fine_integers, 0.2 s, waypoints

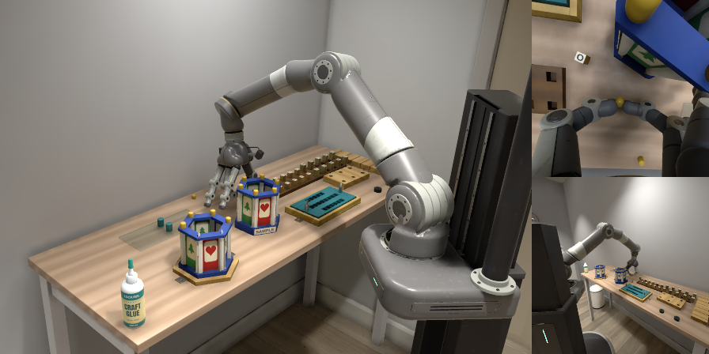R 436 -480 40, -12 18 -98, 68 73 5, 6, tips 0 -16 158, 30 115 165, 0 13 160, -30 115 165. Base. Camera 524 1062 788, -10 -91 -40, -100 9 4
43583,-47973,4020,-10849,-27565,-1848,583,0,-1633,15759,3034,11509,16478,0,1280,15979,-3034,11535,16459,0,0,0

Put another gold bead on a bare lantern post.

45605,-45926,7902,-10849,-27564,-1850,0,0,-1133,15559,3034,11409,16478,0,580,15679,-3034,11505,16517,-1,0,1
